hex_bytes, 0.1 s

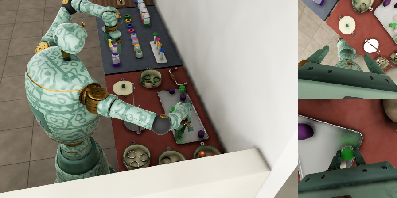R 203 1322 1025, 0 100 0, -74 0 -67, 37. L -196 968 1381, 0 100 0, 67 0 -74, 110. Base. Camera 2134, 1 71 70, 100 -2 0

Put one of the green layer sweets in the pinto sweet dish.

7FD8037B2800800800AFB800800800800800800000800800800
